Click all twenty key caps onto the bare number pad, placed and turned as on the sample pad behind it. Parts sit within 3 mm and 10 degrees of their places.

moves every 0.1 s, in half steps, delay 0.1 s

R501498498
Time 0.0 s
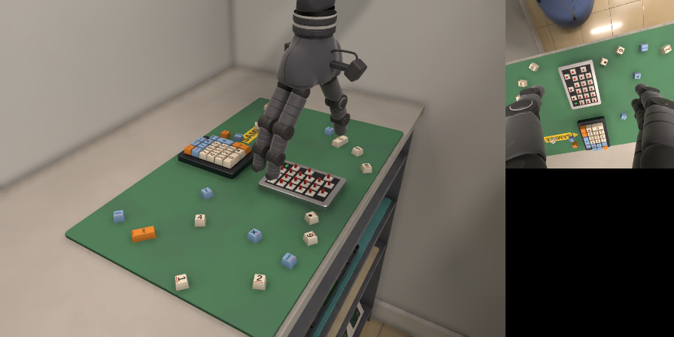C533 R520582399500600500426500433152t500408677i515590678m485590678e597469470

B500502499
B499508498
B498516496
B496524494
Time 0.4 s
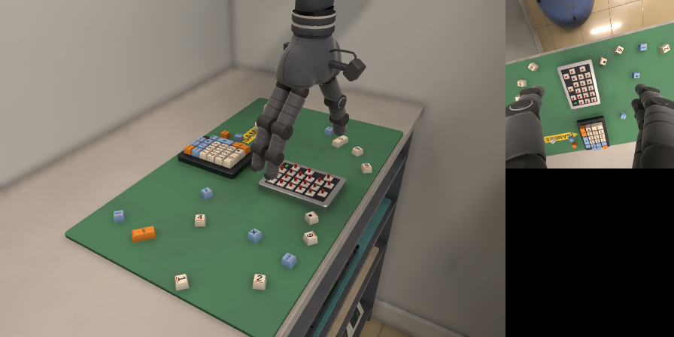C533 R518582398500600500425500434152t500408677i515590678m485590678e595469467

B495532492
B495539491
B494545489
B493551487
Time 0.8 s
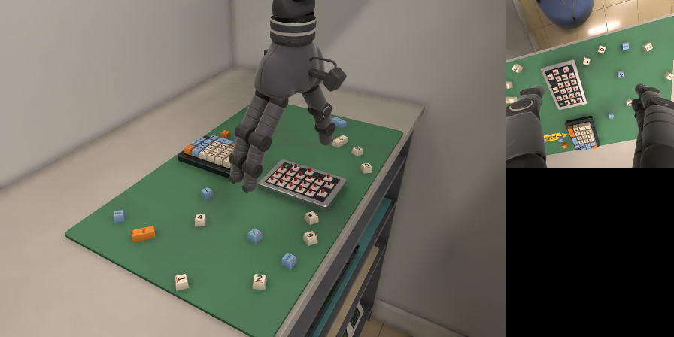C533 R511582390500600500424500435152t500408677i515590678m485590678e590469459

B493557486
B492562485
B491565484
B491567484
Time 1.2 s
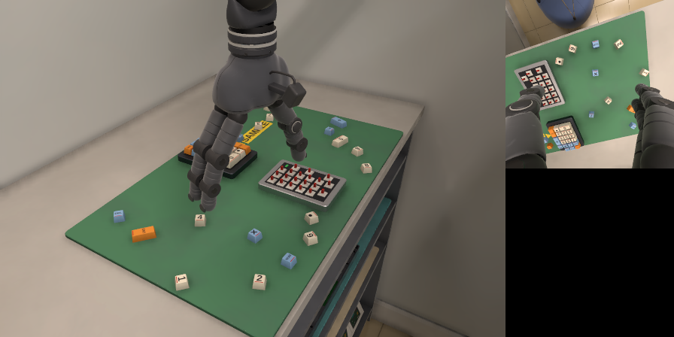C533 R497582378500600500421500439152t500408677i515590678m485590678e580469444

B491569484
B491570483
B491569483
B491567483
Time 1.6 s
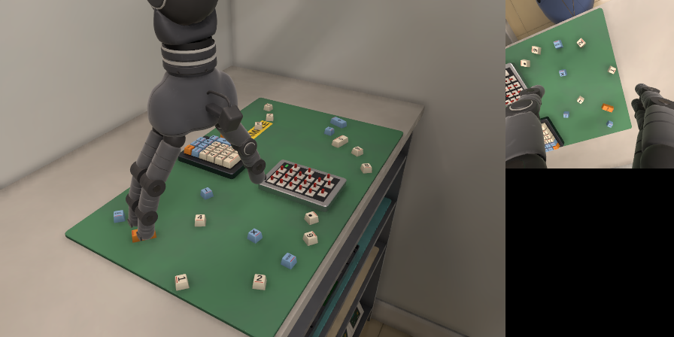C533 R477582362500600500418500443152t500408677i515590678m485590678e563469421

B492566484
B492562485
B492557486
B493552487
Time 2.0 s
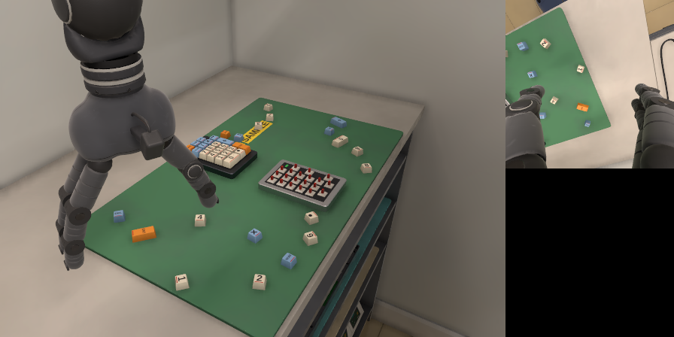C533 R462583351500600500415500447152t500408677i515590678m485590678e552469409

B494546489
B495541490
B496533492
B496525494
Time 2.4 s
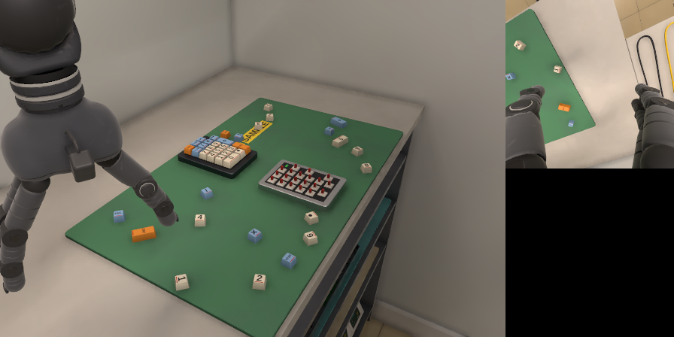C533 R449583342500600500413500450152t500408677i515590678m485590678e540469395

B497517496
B499509498
hold
hold
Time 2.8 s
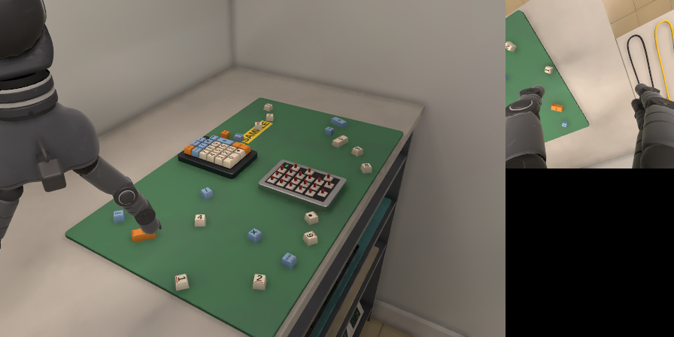C533 R446582341500600500413500451152t500408677i515590678m485590678e537469393

hold
hold
hold
hold
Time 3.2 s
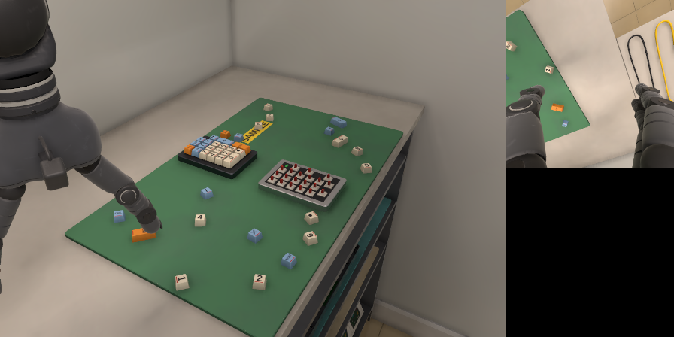C533 R446582341500600500413500451152t500408677i515590678m485590678e537469393

hold
hold
hold
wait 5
R508498507500502500500t500504500i500496500m500496500e508482501
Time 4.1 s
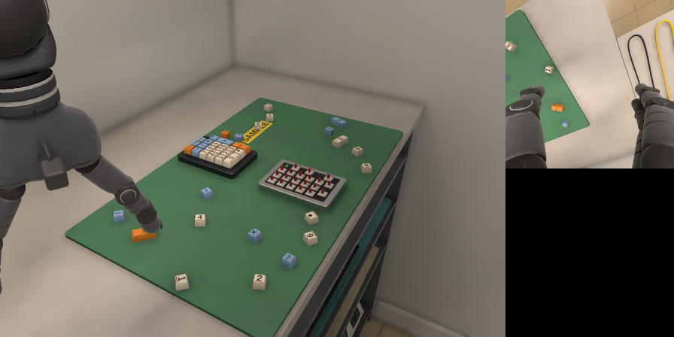C533 R446582341500600500413500451152t500408677i515590678m485590678e537469393

R517498518500506500500t500512500i500488500m500488500e515462499
R522496524500508500500e523454501
R523496525500508500500t500510499i500490499m500490499e524460504
R524496529500508500500t500507499i500490499m500490499e528476511
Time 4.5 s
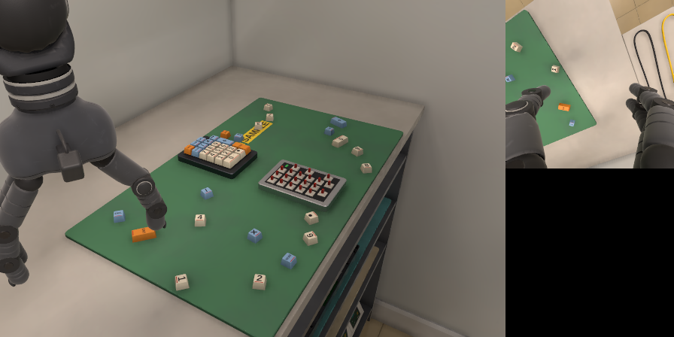C533 R450582345500600500411500455137t500420677i515578679m485578679e540461393

R527498532500510500500t500507500i500489500m500489500e530494518
R529498533500510500500t500506500i500488500m500488500
R531498533500510500500t500507500i500487500m500487500
R532496538500512500500t500507500i500488500m500488500
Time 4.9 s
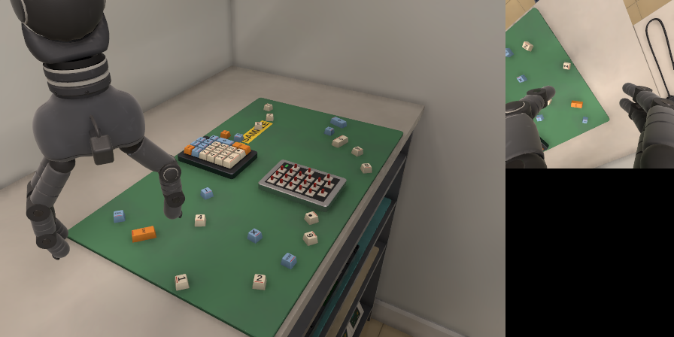C533 R457582354500600500407500462111t500429677i515563678m485563678e549458398

R533496540500512500500t500508500i500488500m500488500
R535496541500512500500t500508500i500488500m500488500
R535498541501512498500t500509500i500488496m500488496e539498521
R536496544501514498500t500509500i500488490m500488490
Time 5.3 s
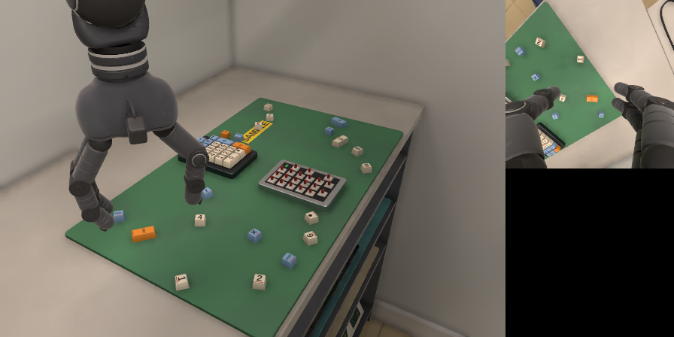C533 R464582362499600500405499470090t500438677i515550678m485550678e557459403

R538496544501514498500t500510500i500487483m500487483
R540496545500514500500t500510500i500488486m500488486
R541496547500514500500t500511494i500489492m500489492
R543496550501514498500t500512489i500490498m500490498e550500521
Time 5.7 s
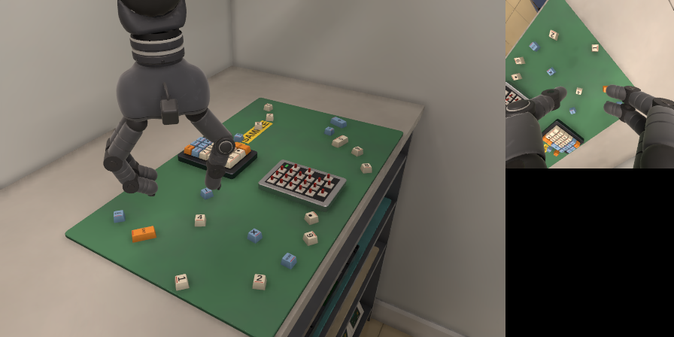C533 R473582373500600500402500481061t500450677i515533661m485533661e567459408

R541496549501514498500t500512484i500489499m500489499e549498518
R541494549500516500500t500512487i500495500m500495500e551504519
R544494550500516500500t500509493i500495500m500495500e555502518
R544496550503516499500t500507497
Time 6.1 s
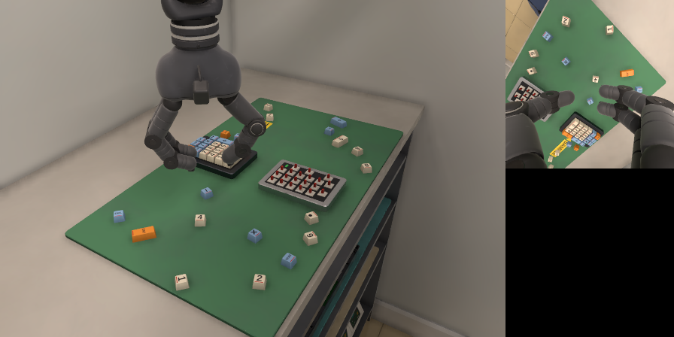C533 R482581385500600499400500493035t500466660i515523660m485523660e579458412

R544496552503516499500t500506500
R544494552500516500500t500505500
R544494552500514500500t500502500
R544494552501514498500t500503499i500498499m500498499e549500510
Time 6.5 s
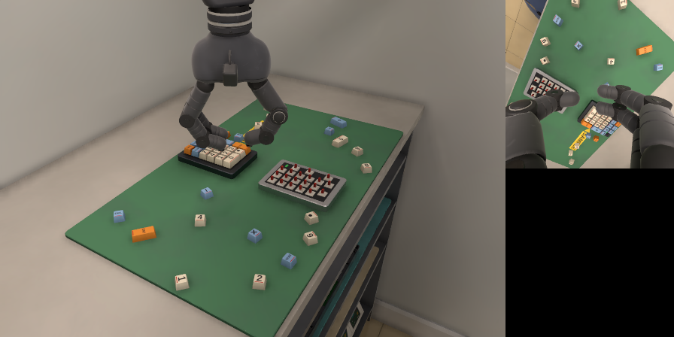C533 R494580399500600500400500506025t500473659i515521660m485521660e595459417

R544494552501516498500t500504500i500499500m500499500
R542494552500516500500t500503499i500498499m500498499
R544494552500516500500t500505499i500497499m500497499
R546494553503516499500t500502500i500501500m500501500e544504506
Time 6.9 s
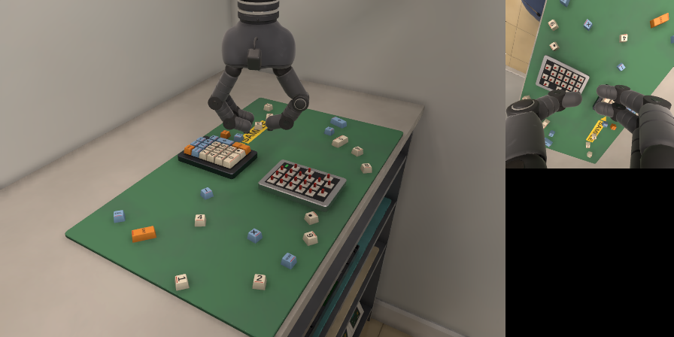C533 R503579411500600499402500518019t500477658i515519659m485519659e607460419

R544494552503516499500t500501501e543500504
R543492550500516500500i500502501m500502501e543504504
R541492549500516500500e543506504
R541494549503514499500
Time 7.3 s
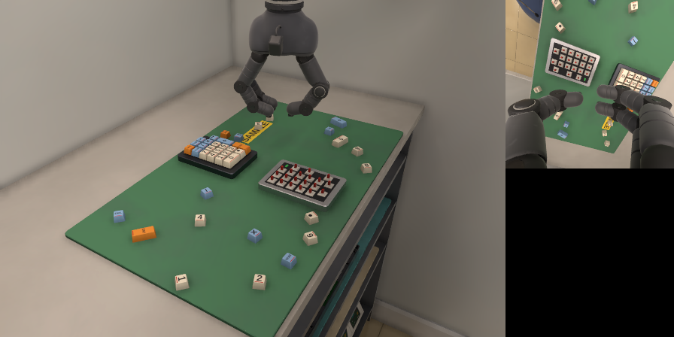C533 R513578423500600499405500530020t500478659i515520660m485520660e617460420

R541494547501514498500
R539494547500514500500
R540494545502514501500
R538494544503514499500e527504501
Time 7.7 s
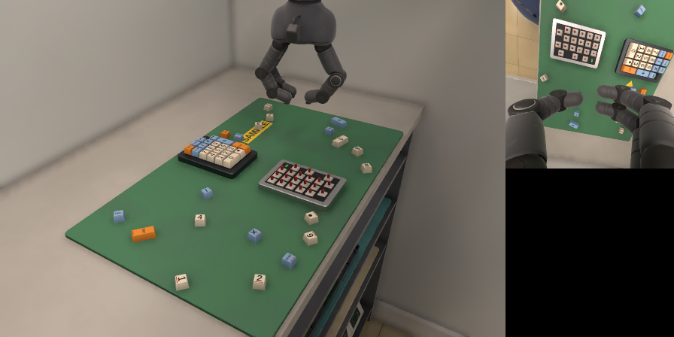C533 R521578433500600499408500539020t500478659i515520660m485520660e624461420

R536494544501512498500e523500499
R533494540500512500500e525504500
R532494538500512500500
R534494537501512498500
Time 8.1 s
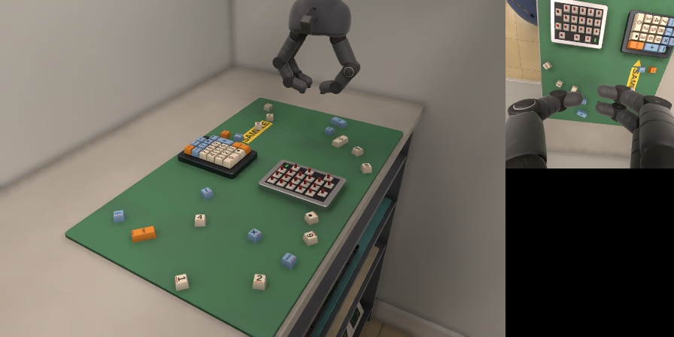C533 R529577443500600499412500548020t500478659i515520660m485520660e631461420

R530494535503510499500
R527494532502510501500
R526494530500510500500
R525494527501510498500
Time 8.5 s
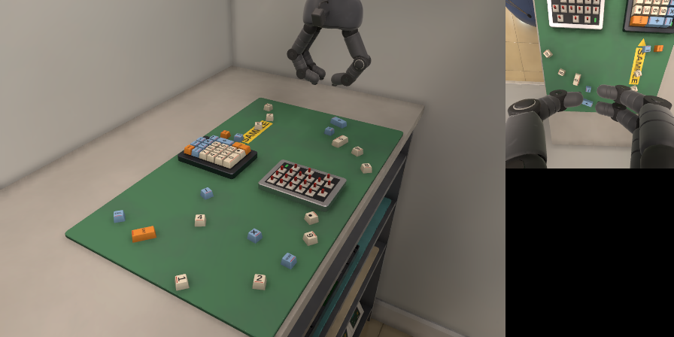C533 R536577452500600500416500555020t500478659i515520660m485520660e636462420

R521494526501508498500e509500499
R520494523502506501500e509500499
R517494518502506501500
R510496509
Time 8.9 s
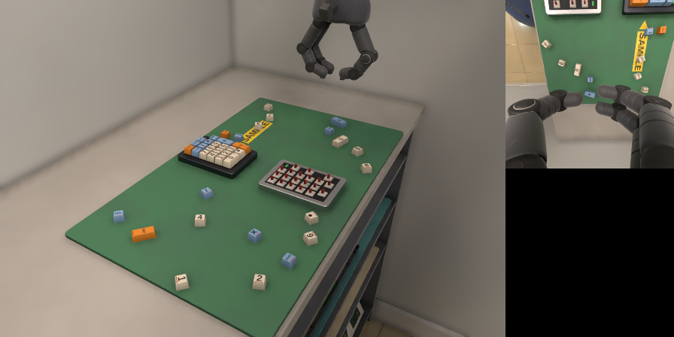C533 R541576458500600500420500560020t500478659i515520660m485520660e639462419

R502496501
hold
hold
hold
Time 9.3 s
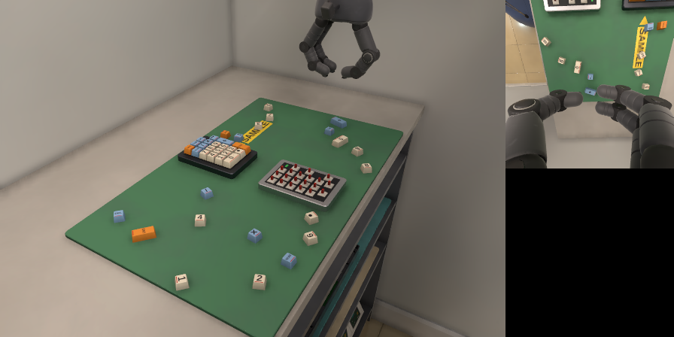C533 R542576459500600500420500560020t500478659i515520660m485520660e640462419

hold
R499496496
R499494496
R497494495
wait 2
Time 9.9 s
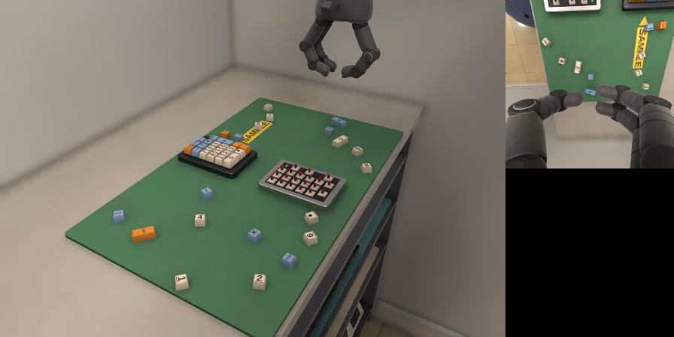C533 R542575458500600500420500560020t500478659i515520660m485520660e640462419

hold
R503530499500502500500
R502562501
R501576503e489544513
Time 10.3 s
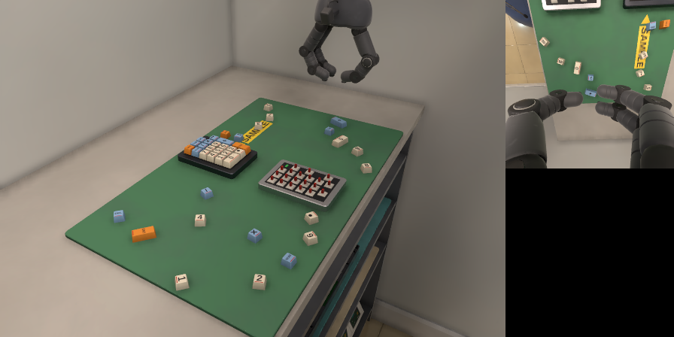C533 R542583459500600500421500561020t500478659i515520660m485520660e639466420

R501574504e490540511
R502574501500502500500e490544511
R502568501e492544510
R502538501
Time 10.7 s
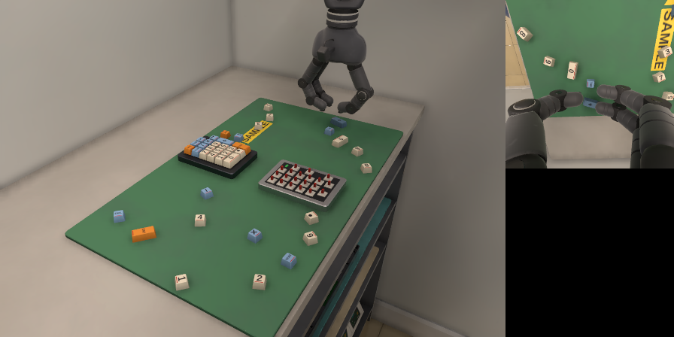C533 R542598460501600499421501562020t500478659i515520660m485520660e637473422

R501510498502500501500
hold
R499496496
R499500497t500501500
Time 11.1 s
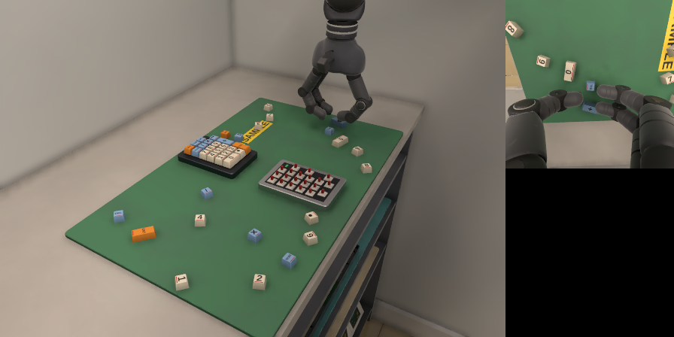C533 R543601460500600500421500562020t500478659i515520660m485520660e637475423

R499516497t500503499i500498499m500498499
R499532497t500501500i500499500m500499500
R499528497t500502499i500498499m500498499
R499516497t500503499i500498499m500498499
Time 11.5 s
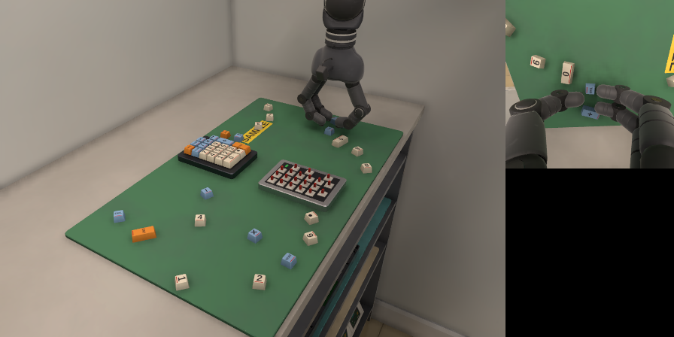C533 R542606460500600500421500562017t500480658i515519660m485519660e636478423

R499504497t500504498i500497499m500497499
Rt500499501i500501501m500501501
Ri500501501m500501501
Rt500503502i500496501m500496501
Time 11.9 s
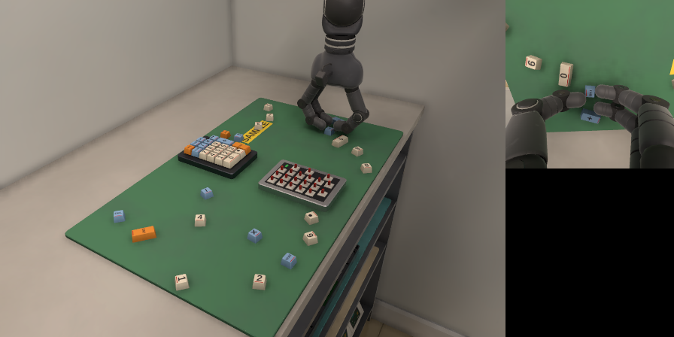C533 R542608460500600500421500562014t500482658i515518659m485518659e636480424

hold
Rt500505500i500495500m500495500
Rt500504500i500495500m500495500
Rt500499499i500500499m500495500
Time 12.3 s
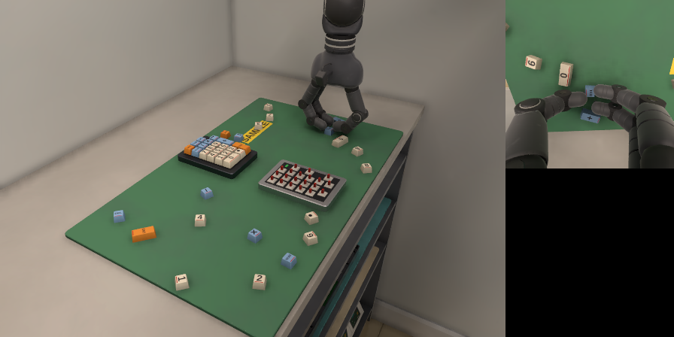C533 R542608460500600500421500562008t500484660i515515661m485514660e636480424

Rm500495500
Rt500501499i500498499m500500499
Rt500504498i500497499m500500499
Rt500505498i500495499m500499499
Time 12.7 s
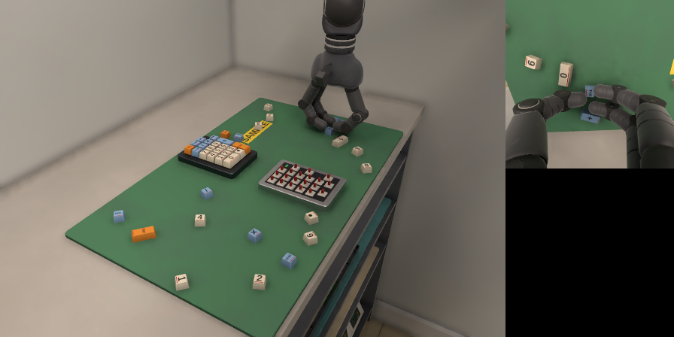C533 R542608460500600500421500562006t500484659i515515660m485510659e636480424

Rt500506497i500494498m500498499
R499492497
R499484497m500498499
R501466498i500493496
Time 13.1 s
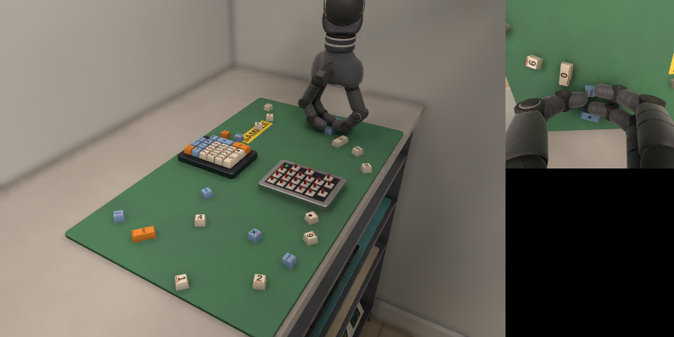C533 R542607460500600500421500562005t500485659i515516661m485508659e636479424

R501442496e502470494
R499444496
R497470497
R499494497
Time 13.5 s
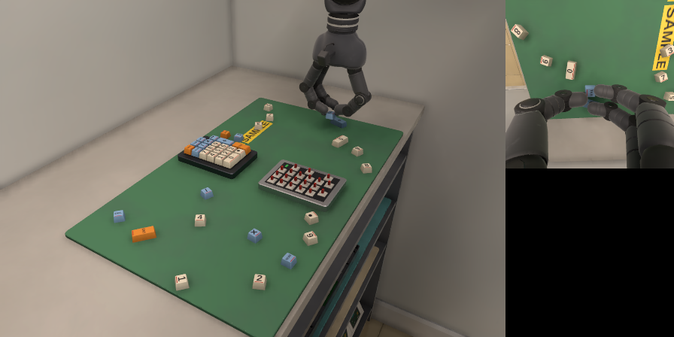C533 R542597460500600500421500562004t500485659i515516661m485507658e638474422

hold
hold
R482496471500498500500
R464494442500496500500
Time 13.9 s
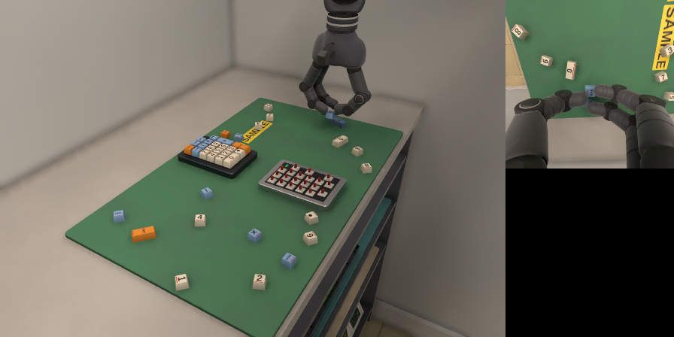C533 R541597458500600500421500561004t500485659i515516661m485507658e637474422

R448494422e472500503
R439496410500496500500e459498503
R436498405e453502503
R437498403500496500500e453504503
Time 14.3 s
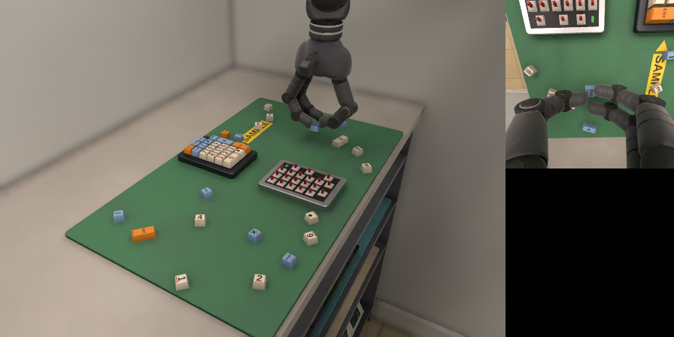C533 R530597442500600500419500559004t500485659i515516661m485507658e631473423

R437496403500496500500e444504503
R440498407498496499500e442504502
R445504417498496499500e447508501
R454508430499496502500e456512500
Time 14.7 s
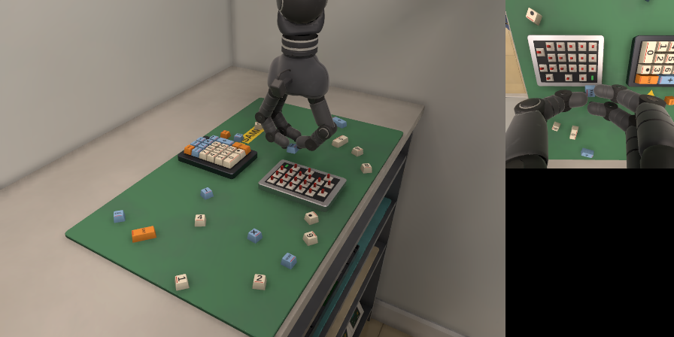C533 R517597422501600500418500557004t500485659i515516661m485507658e619472423

R469506454
R483502473
hold
R498498493t500504498i500492495
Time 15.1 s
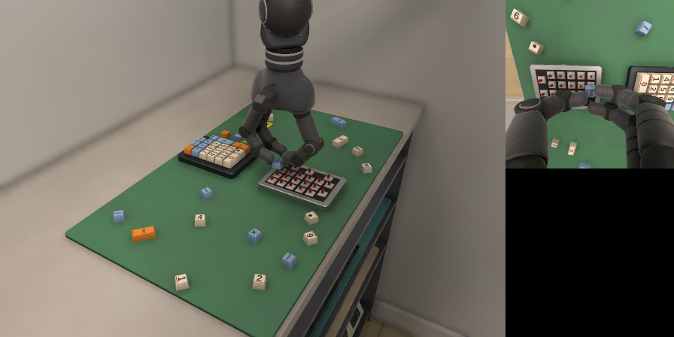C533 R511599413500600500417500556004t500485659i515516661m485507658e611474423

hold
R499498497
hold
hold
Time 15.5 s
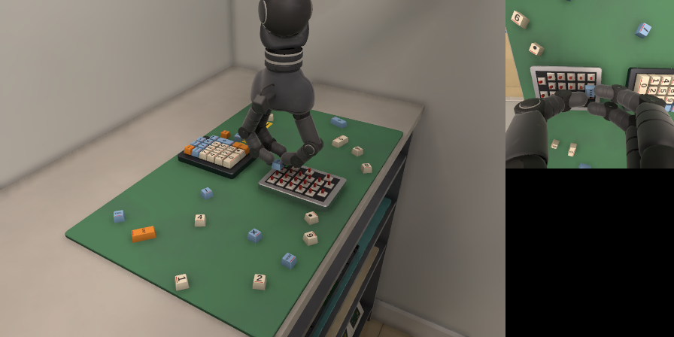C533 R511599413500600500417500556004t500485659i515515661m485507658e611474423

R498504499
R497510501500498500500
R498510499
R499508497
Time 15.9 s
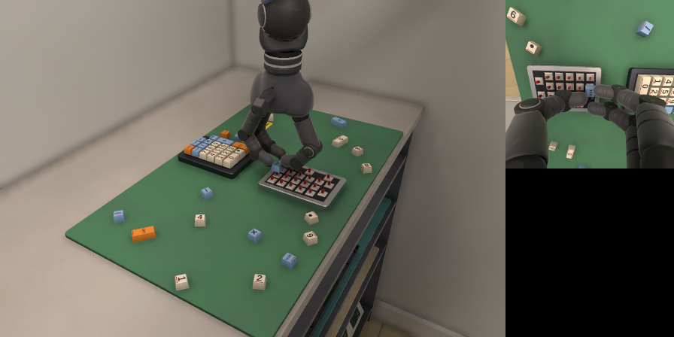C533 R511601413500600500417500555004t500485659i515515660m485507658e611475423

R501504498
R501502498t500504498i500494497
Rt500501499i500498499
Rt500499500i500501500m500501500
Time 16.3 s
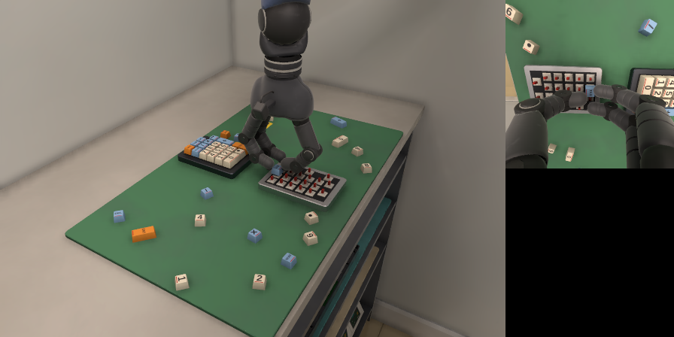C533 R511602413500600500417500555004t500485660i515515661m485507658e611476423

Rt500498500i500502500m500502500
Rt500496500i500504500m500504500
Rt500495500i500504500m500509501
Rt500497499i500502499m500509501
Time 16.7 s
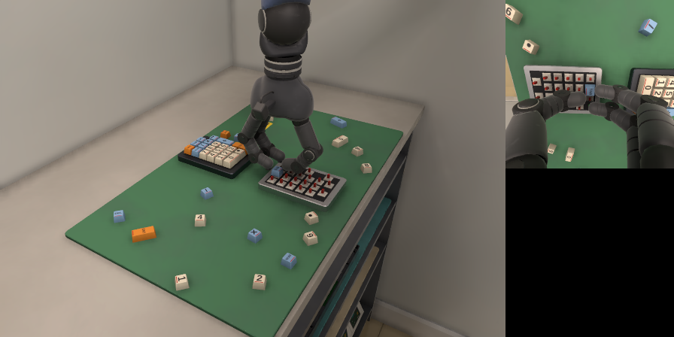C533 R511602413500600500417500555010t500482660i515518661m485510658e611476423

Rm500507501
hold
hold
Rt500498500i500502501m500503501
R499490497
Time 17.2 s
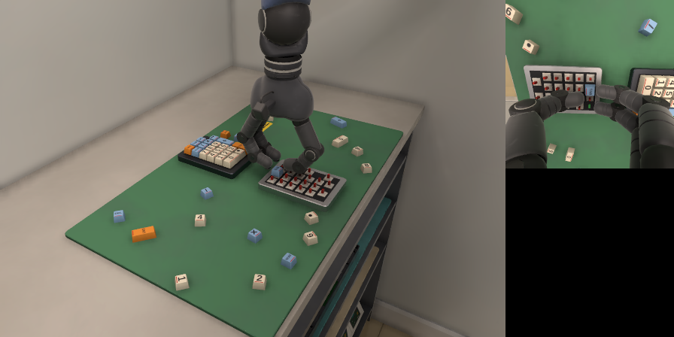C533 R511602413500600500417500555016t500480659i515519660m485518659e611476423

R499484497i500502500
R499486496
hold
hold
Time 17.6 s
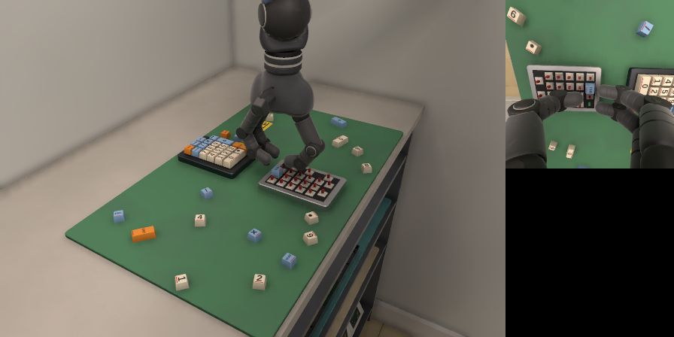C533 R511600413500600500417500555020t500478659i515521660m485520660e611475423

hold
R480500502504500506500
R465502505509500511500
R476508503
R492512497e501506503
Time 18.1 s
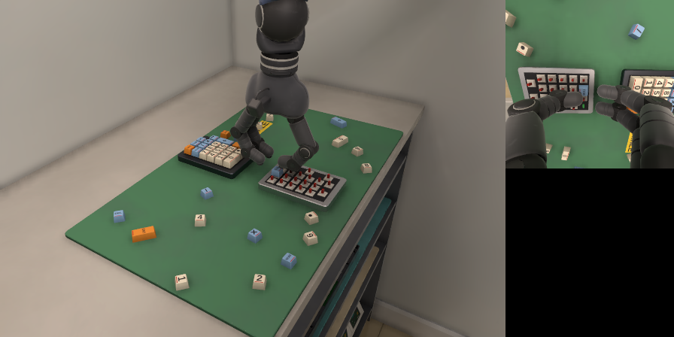C533 R507601414496600503417495555020t500478659i515521660m485520660e610476423

R499514497
R501514498
R499514497
Rt500499503
